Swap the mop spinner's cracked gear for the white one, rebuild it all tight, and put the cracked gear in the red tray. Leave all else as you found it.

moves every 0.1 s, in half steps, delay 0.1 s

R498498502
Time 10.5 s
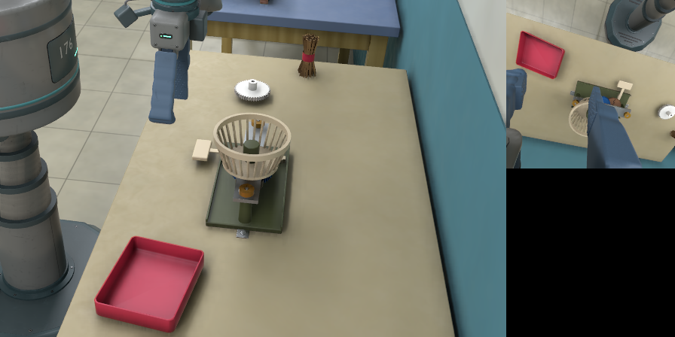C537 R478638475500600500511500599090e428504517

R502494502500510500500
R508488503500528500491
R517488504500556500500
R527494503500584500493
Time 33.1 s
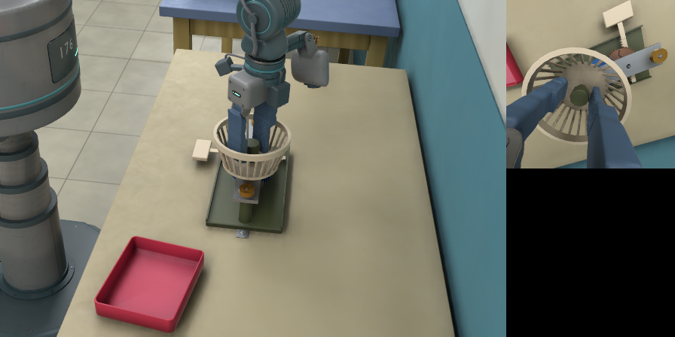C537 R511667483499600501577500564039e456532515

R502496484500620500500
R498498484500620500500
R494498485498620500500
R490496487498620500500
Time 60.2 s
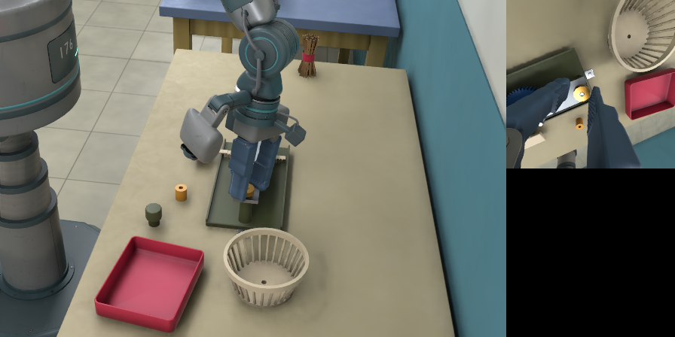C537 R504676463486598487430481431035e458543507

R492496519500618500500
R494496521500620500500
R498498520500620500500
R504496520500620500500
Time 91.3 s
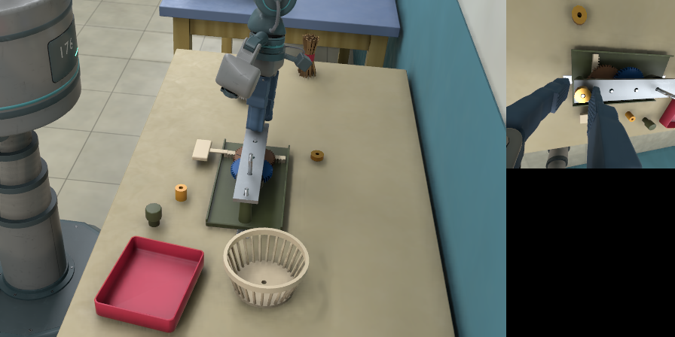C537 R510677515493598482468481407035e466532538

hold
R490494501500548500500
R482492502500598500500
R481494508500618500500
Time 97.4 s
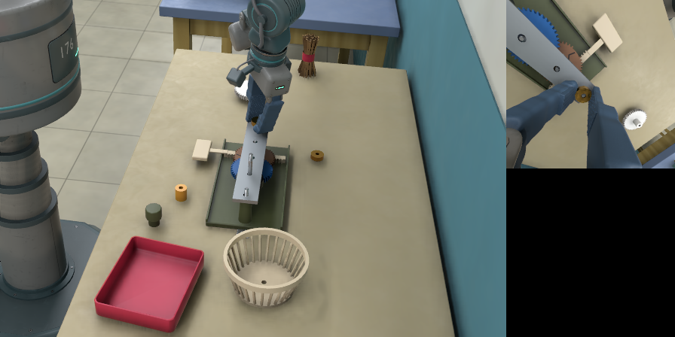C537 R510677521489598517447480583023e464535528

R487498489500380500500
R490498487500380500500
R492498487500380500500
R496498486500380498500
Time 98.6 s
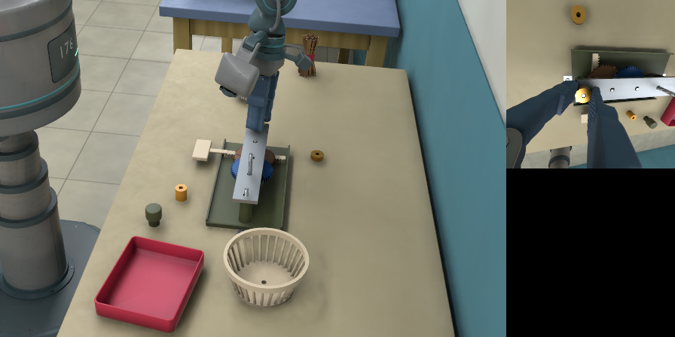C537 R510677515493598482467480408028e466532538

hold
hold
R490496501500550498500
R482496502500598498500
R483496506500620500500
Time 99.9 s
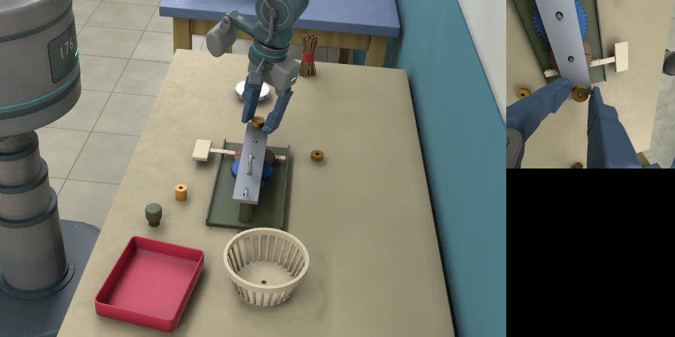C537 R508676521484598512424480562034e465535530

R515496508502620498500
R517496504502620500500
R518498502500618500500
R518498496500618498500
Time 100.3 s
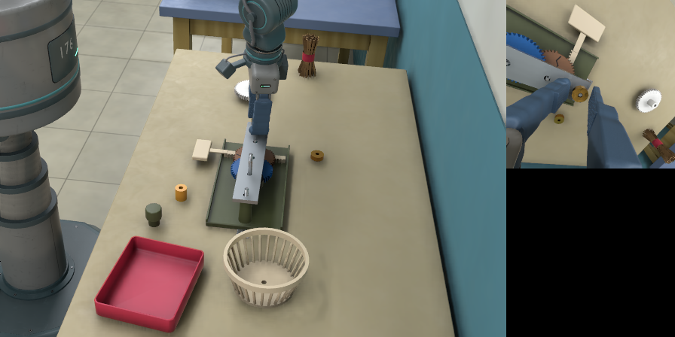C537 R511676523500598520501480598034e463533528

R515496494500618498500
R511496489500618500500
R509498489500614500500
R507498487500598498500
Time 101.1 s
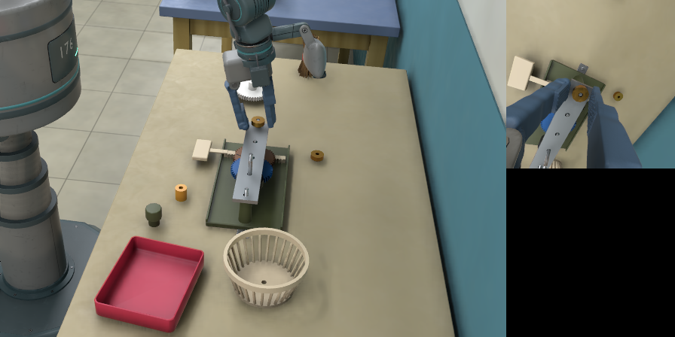C537 R516676518520598501598480504034e461528531

R495498491500562500500
R497498490500562500500
R495498492500566500500
R493496493498570500500
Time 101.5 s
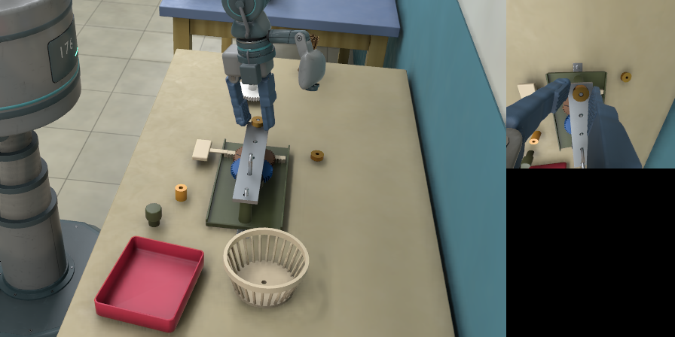C537 R515676516518598493589481460034e462528534

R491496491498572500500
R489498493498568500500
R488500499500558500500
R490502503500542500466
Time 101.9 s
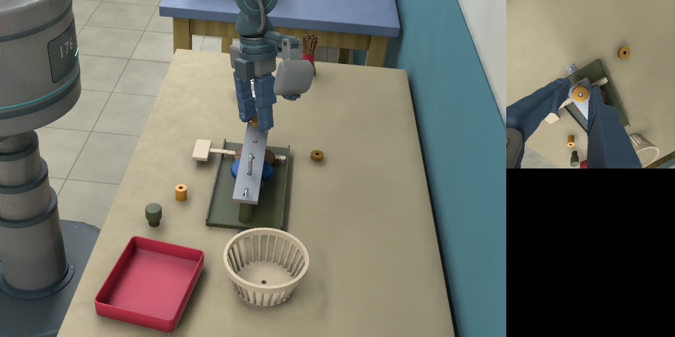C537 R514676515512598484559481421034e463529536

R492500503500522500500
R496500502
hold
R498498500500500500500
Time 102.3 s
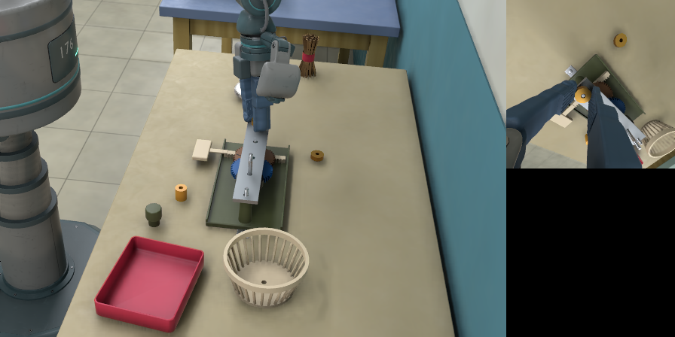C537 R513677515508598482542481411024e464529537

hold
hold
hold
R502498504500466500500
R507498505500432500500
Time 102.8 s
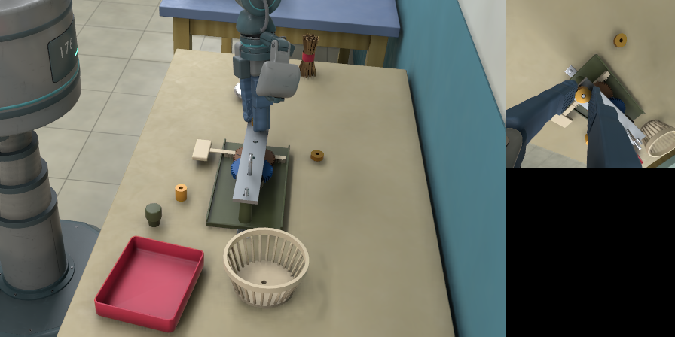C537 R513677515508598482542480411023e464529537

R507498507500420500500
R505498508500428500500
R503498508500438500500
R503498508500442500500
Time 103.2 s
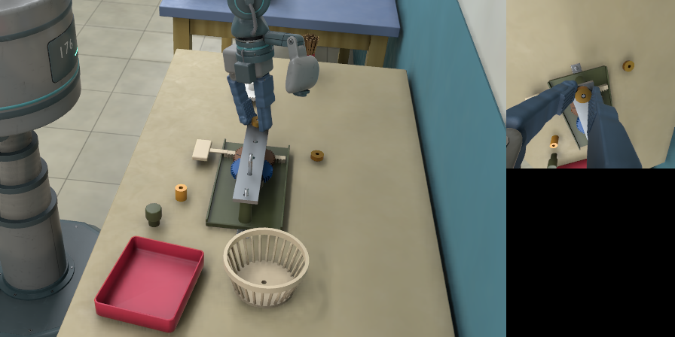C537 R514677516517598490583480448023e462528535

R501498508500440500500
R501498510500440500500
R499498510500440500500
R499498510500440500500
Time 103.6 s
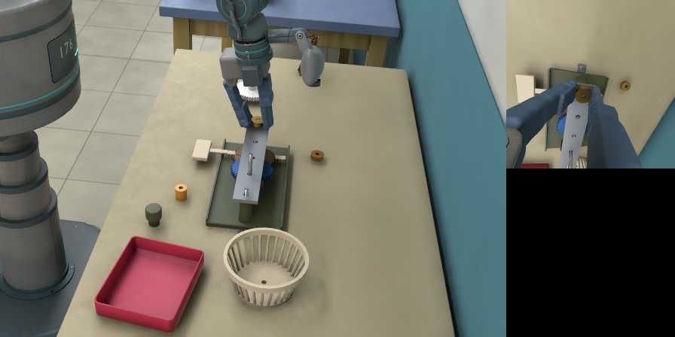C537 R515677518520598498597480488023e461528532

R499498510500436500500
R497498512500422500500
R493498513500408500500
R491498513500396500500
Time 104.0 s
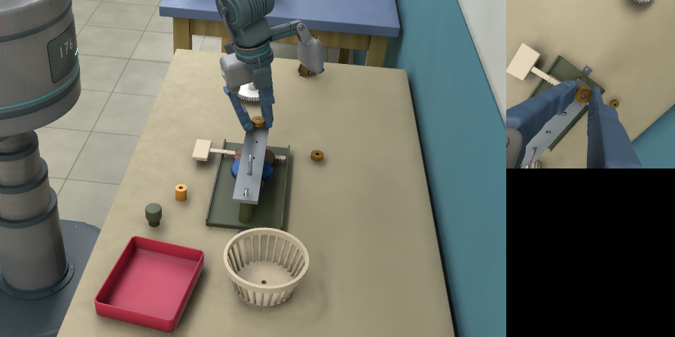C537 R515677519518598508590480538023e461529530

R487498513500386500500
R485498512498380500500
R483498510498380500500
R483498506500380500500
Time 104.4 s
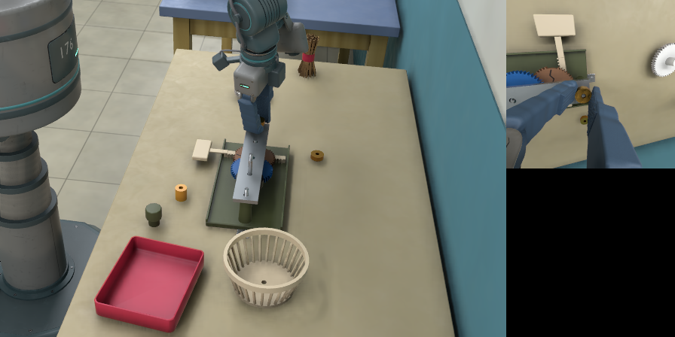C537 R513677521506598519531480593023e462531527

R482498502500378500500
R482498498500378500500
R483498496500380500500
R485498492500380500500
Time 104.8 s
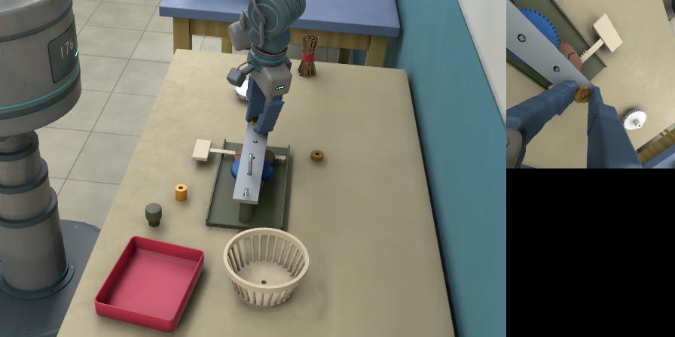C537 R510677521489598517447480583023e464535528

R487498489500380500500
R490498487500380500500
R492498487500380500500
R496498486500380498500
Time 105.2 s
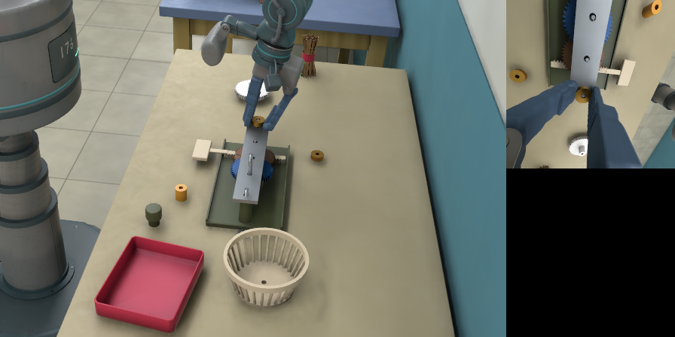C537 R508677519480598502403480511023e466536532

R500498486500380500500
R504498485500380500500
R507498487500380500500
R507498491500398500500
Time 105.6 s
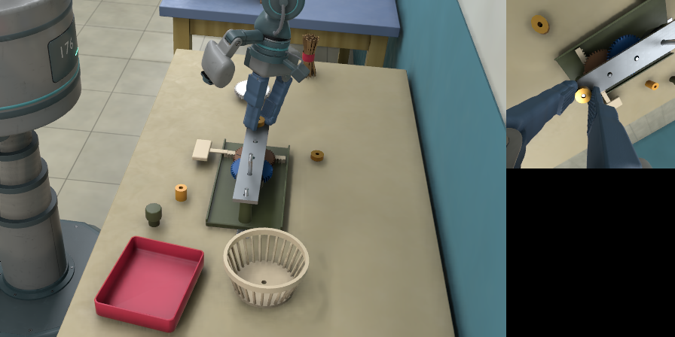C537 R509677516484598488423480440023e467534537

R506498495500430500511
R502496498500462500500
R500496500500484500500
hold
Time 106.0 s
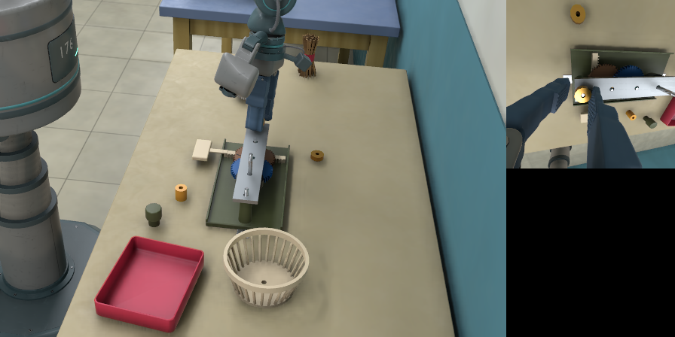C537 R510677515493598482468480407035e466532538

hold
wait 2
R498496500500508498500
R490496501500550498500
R482496502500594500500
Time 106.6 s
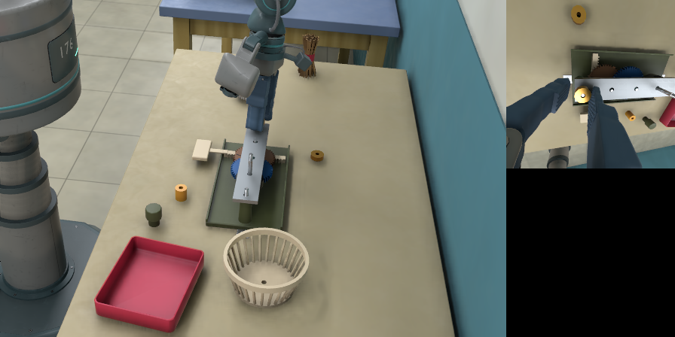C537 R510677515493598482466481408035e466532538

R483496508500616500500
R485496514500620500500
R490498519502620500500
R494498521502620500500
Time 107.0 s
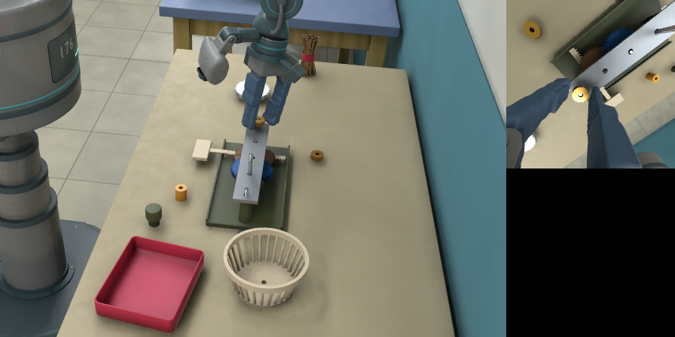C537 R507676516483598491411481458035e466534536

R498498520502620500500
R504498518502620500500
R508498517502620500500
R510498517502618500500
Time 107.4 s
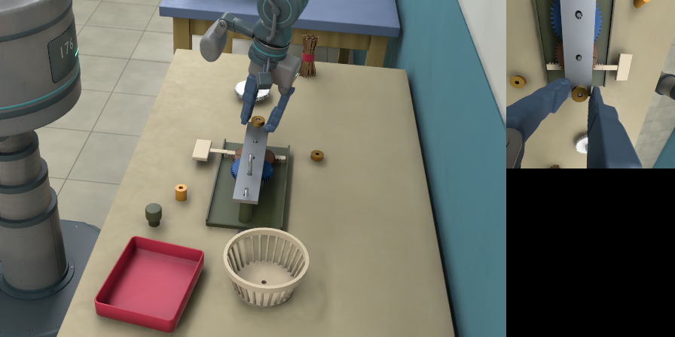C537 R507676520483598508412481543035e465535531

R513496513500618500500
R515496508500620500500
R517498506502620500500
R518498500502620498500
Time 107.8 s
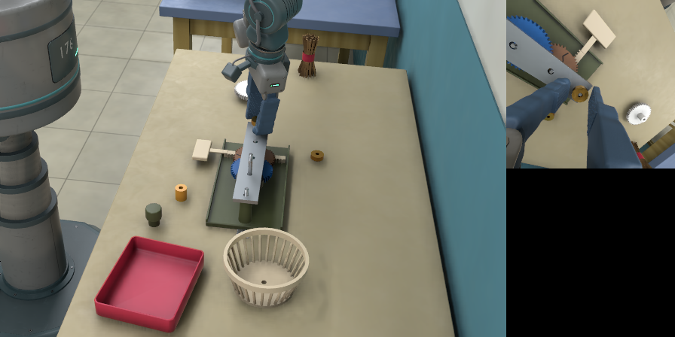C537 R510676523495598519478481596035e463533528

R518496496500618498500
R515496494500618500500
R513498490500616500500
R509498487500614498500
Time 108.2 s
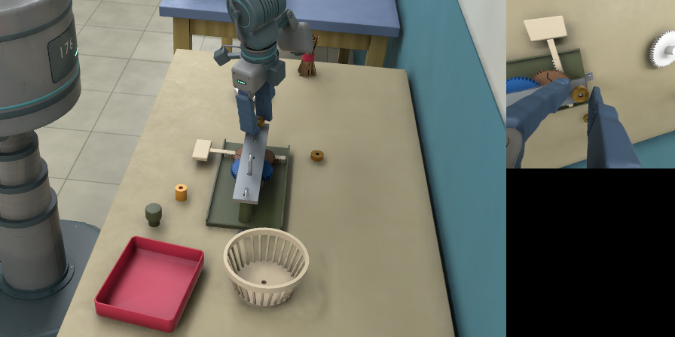C537 R514676522511598516560481577035e461530528

R505496487500598498500
R501496490500580500500
R501498490498572500500
R499498492498568500500
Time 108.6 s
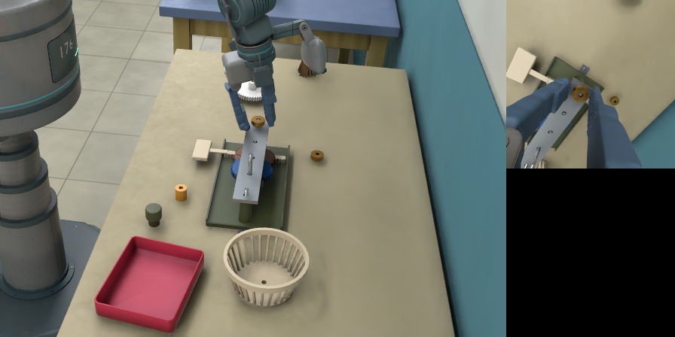C537 R516676519519598504597480517035e461528530

R497498492500564500500
R495498491500564500500
R495498491500562500500
R495498491498564500500
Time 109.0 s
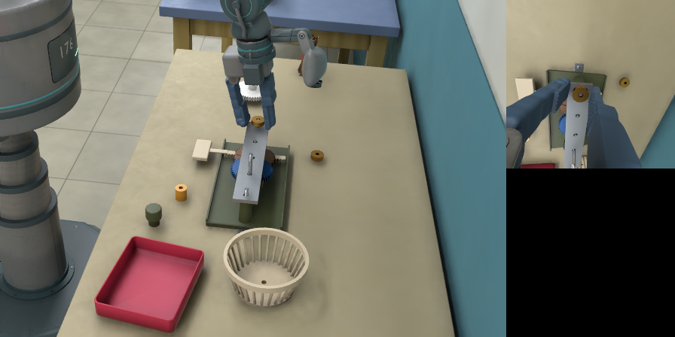C537 R516676517519598495593481470035e462528533

R493498491498568500500
R491498491498572500500
R489496493500570500500
R488498499500560500500
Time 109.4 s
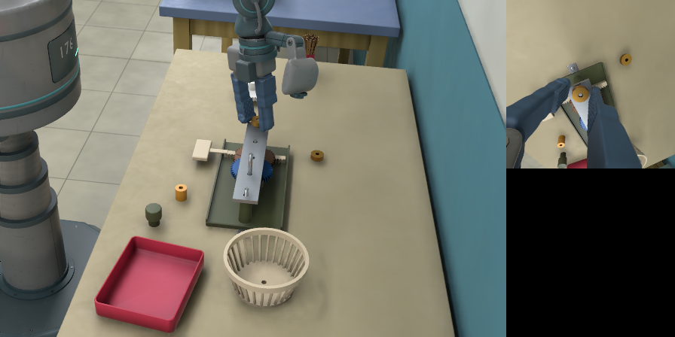C537 R515676515514598486568481430035e463529536

R488500503500544500465
R492502505498522500500
hold
R498500502500502500500
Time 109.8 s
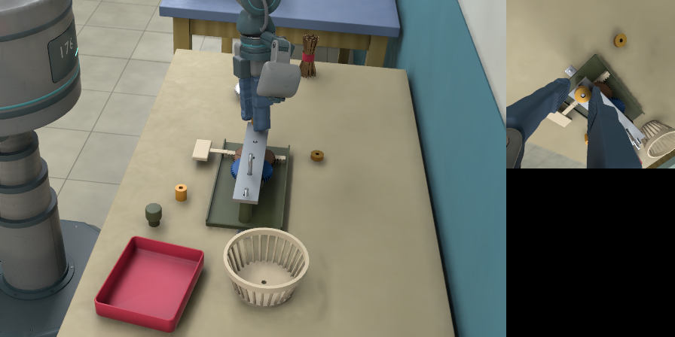C537 R513677515508598482542480412033e464529537

hold
hold
hold
hold
R502498504500464500500
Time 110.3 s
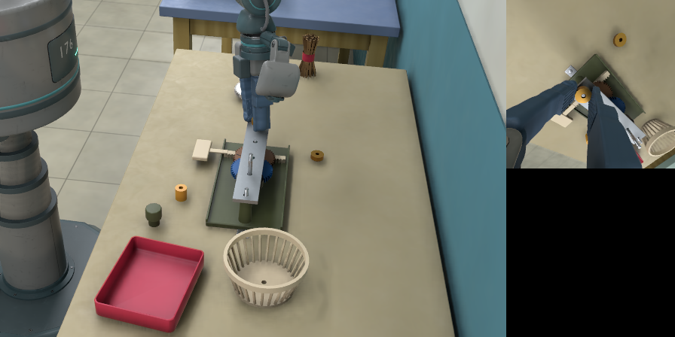C537 R513677515508598482541480411024e464529537

R507498505500430500500
R507498507500420500500
R505498508500430500500
R503498508500436500500
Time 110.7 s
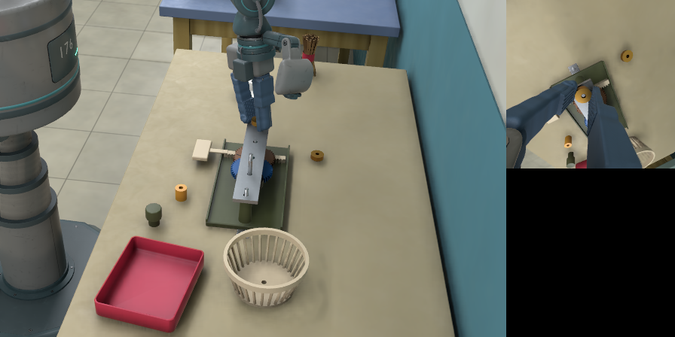C537 R514677516515598487572480434024e463528536

R503500508500440500500
R501500508500440500500
R501498510500440500500
R499498510500440500500
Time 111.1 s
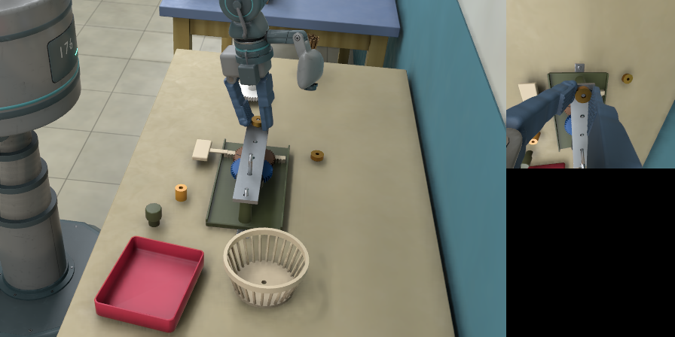C537 R515677517519598495594480472024e462528533

R499498510500440500500
R499498510500436500500
R497498512500422500500
R494498515498408500500
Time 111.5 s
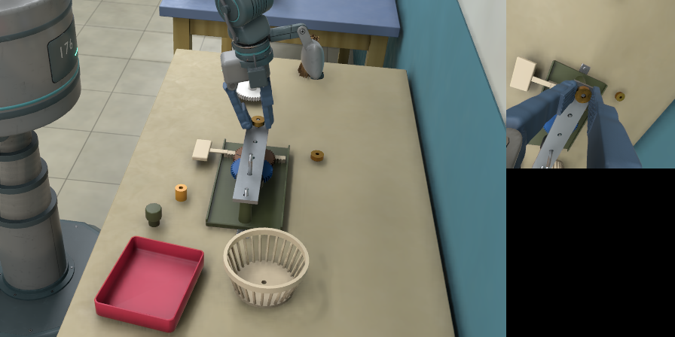C537 R515677519519598504597480516024e461529530

R492498515500396500500
R487498513500386500500
R485496512500380500500
R483496510500378500500
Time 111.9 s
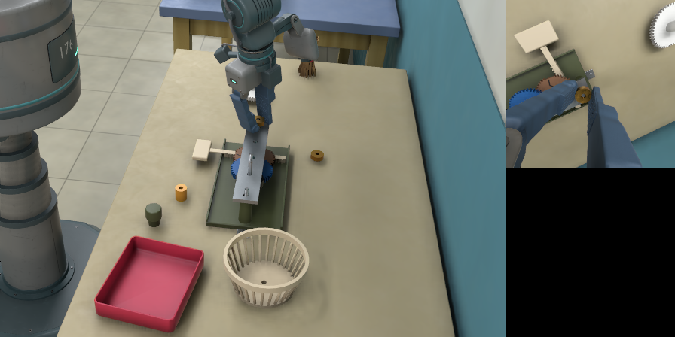C537 R514677521512598516560480577024e461531528

R483496506500380498500
R482496502500380500500
R482494498500378500500
R481494496500378500500
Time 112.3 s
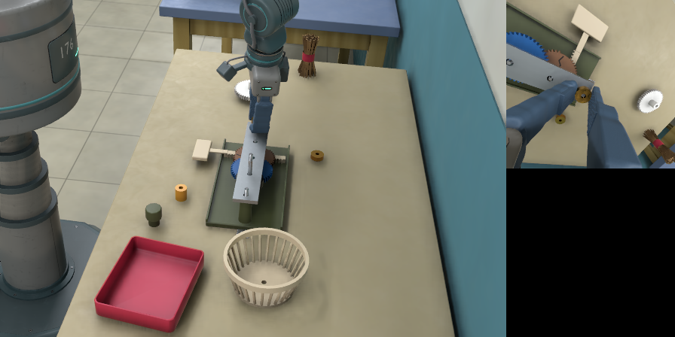C537 R511677522495598519478480596024e463534528

R485494492500380500500
R487492489500380500500
R488492487500378500500
R492492485500378500500
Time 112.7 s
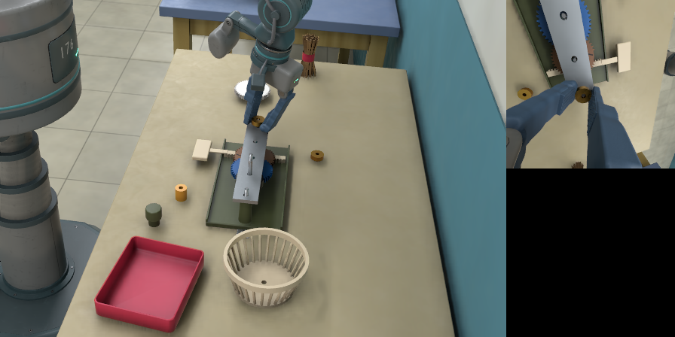C537 R508677520482598509412480543024e466536531

R496492484500378500500
R500490484500380500500
R504490485500380498500
R507490487500380498500
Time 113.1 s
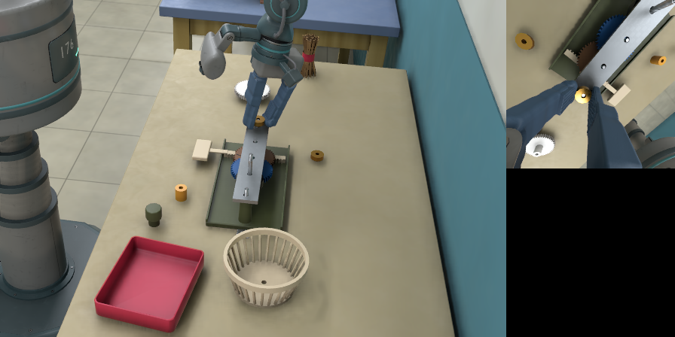C537 R508677517482598492411480458024e467535536

R507494491498398500500
R506498495498426500500
R504498498498458500500
hold
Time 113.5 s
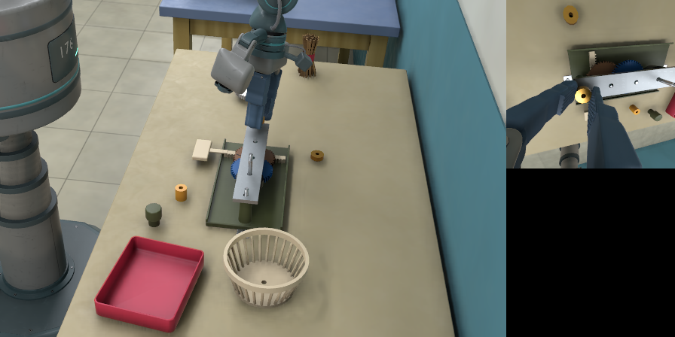C537 R510676515492598482462481410023e465531538

R498498500500496500500
R498498500
hold
hold
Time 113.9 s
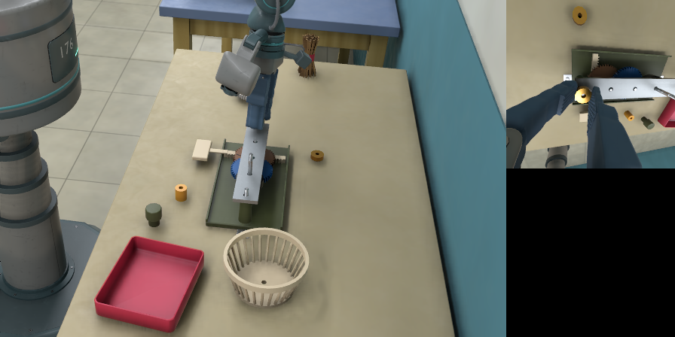C537 R510676515494598482469481407023e465531538

R500486502500502500500
R501470506500506500500
R513462525500526500500
R532466551500552500500
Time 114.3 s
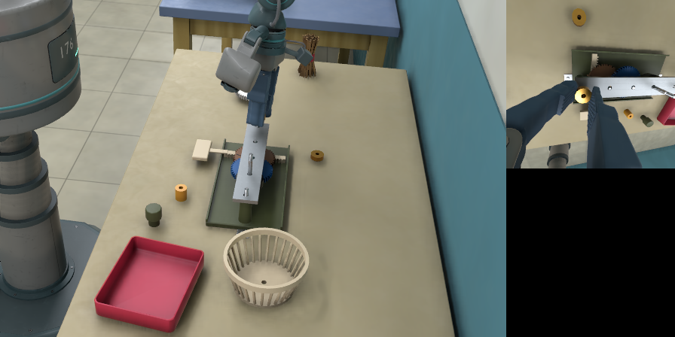C537 R510673515493598482467481408023e464529539

R546496567500568500500
R546536571500570500500
R537572556500558500500
R524590538502540498500
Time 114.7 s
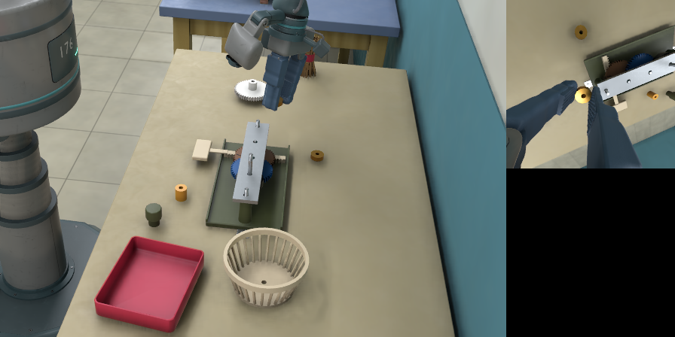C537 R519673527486598486430480431023e469535545

R512584521502522498500
R505562509
R500534502500502498500
hold
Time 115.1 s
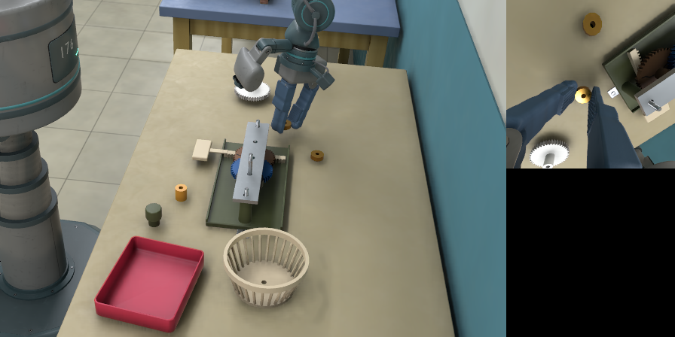C537 R523690533483598489418480446023e476551547

hold
R498496500
hold
R498498500
R498504500
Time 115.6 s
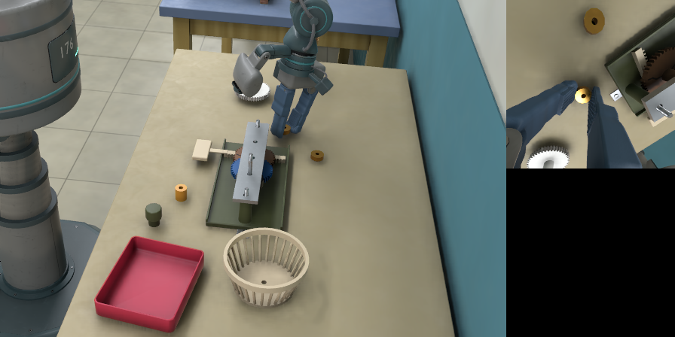C537 R523692533483598489418480446023e476552547

R498508500
R498508500
R498504500500500500511
hold
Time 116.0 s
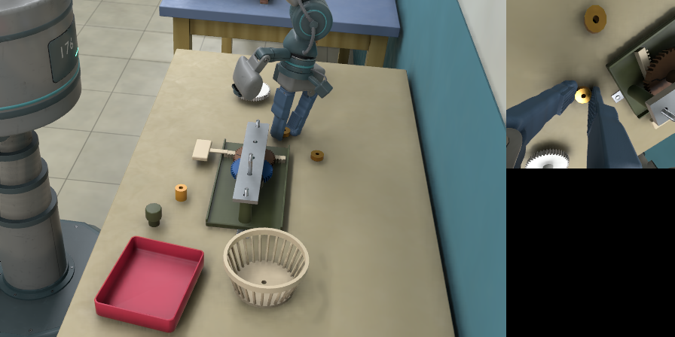C537 R523694533483598489418480446023e477553547

hold
hold
hold
hold
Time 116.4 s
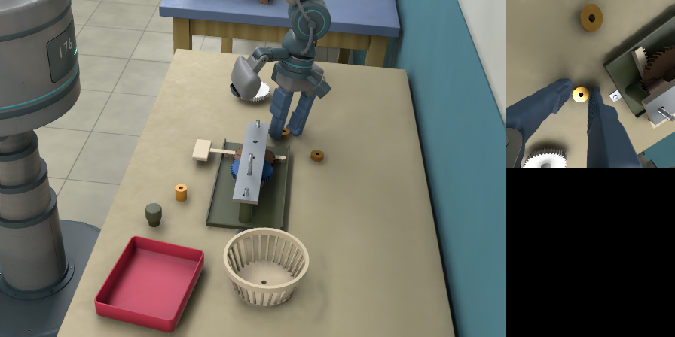C537 R522693533483598489418480447032e477553546

R500500502
R498492502
R498468502
R494438499
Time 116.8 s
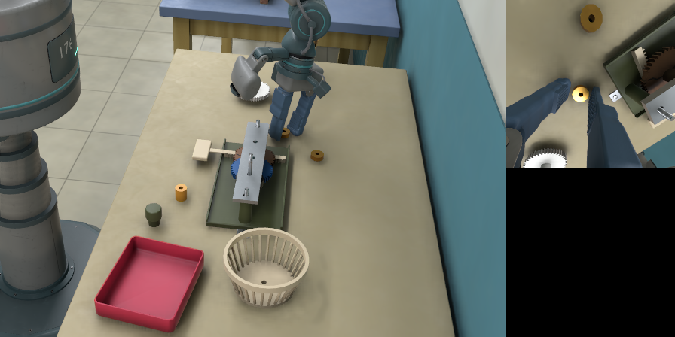C537 R522693533483598489418480446035e477552546

R488412485502506498500
R480404468504516496507
R470418445503528494500
R461438426505536491512
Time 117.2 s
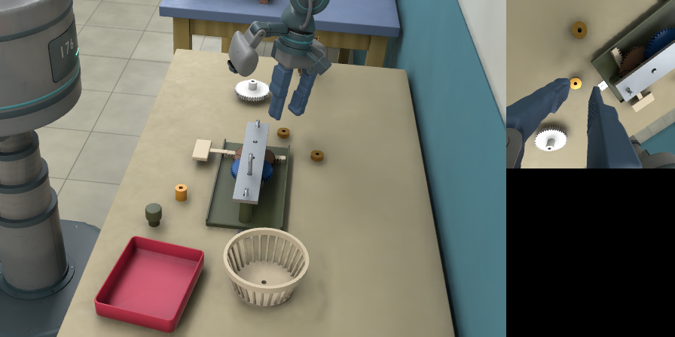C537 R520677530485598491415482451035e471539544

R456460414505542489500
R453476409505544487506
R451494407503546488500
R453508409501544488504
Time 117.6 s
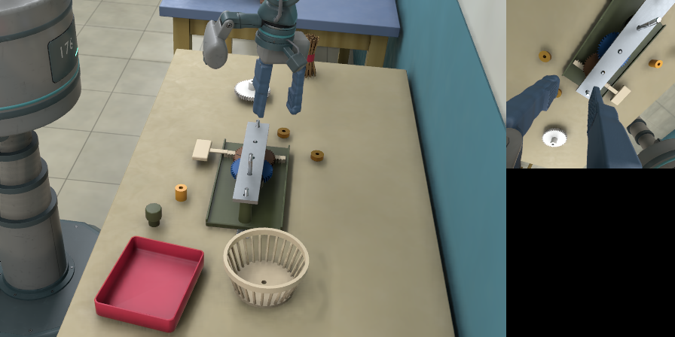C537 R513668515490599497404490473051e461528532

R459530418501540490500
R466546433499532492500
R482556462498518496500
R499554488498506498500
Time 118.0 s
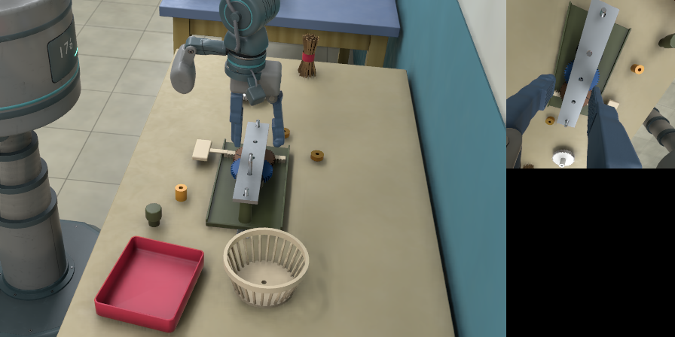C537 R503674494499600501400499507057e456530518

R506538503
R506518503500500500460
R504504502500500498460
R500500502500500498460
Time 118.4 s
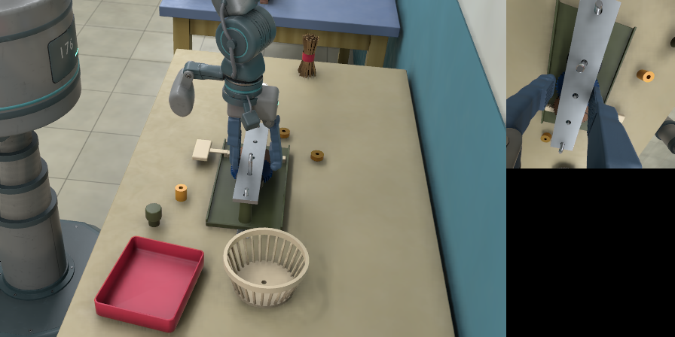C537 R504682493500600500400500510057e459536516

R498498502498500500460
R498498502498500500490
R498498502500500500490
R498498500500500500490
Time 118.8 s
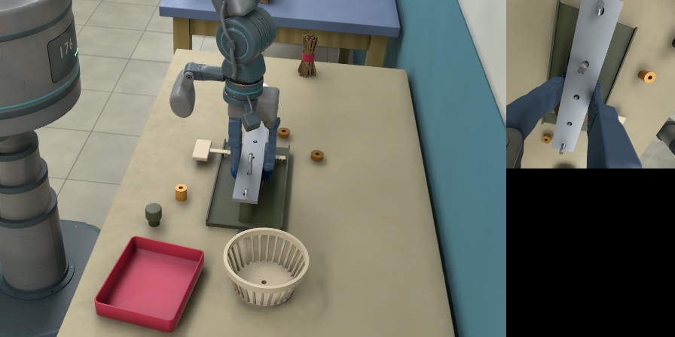C537 R504683493500600500400500510041e460537516

hold
R498498502
hold
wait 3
R498482502
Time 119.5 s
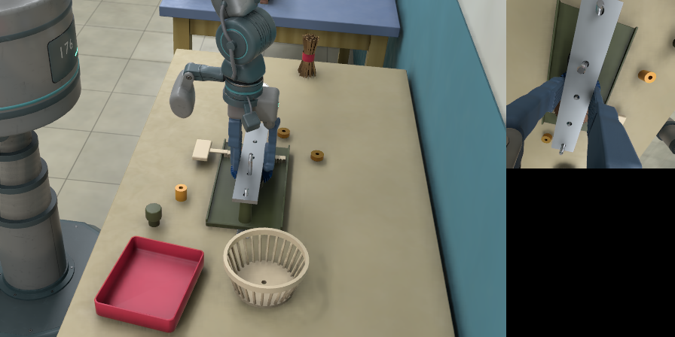C537 R504683493500600500400500510041e460537516

R498462502
R498436500
R498416500
R498402502
